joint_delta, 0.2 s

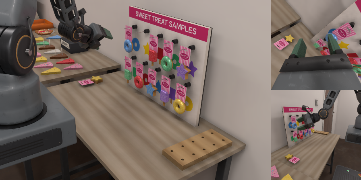R joints -43 33 121 28 -43 -57, 496 332 236, 84 37 -40, 54 -55 63, 66. Torso joints 542. Camera -63 -700 571, 52 73 -43, 82 -57 3

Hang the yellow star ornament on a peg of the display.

R502498486466577448500
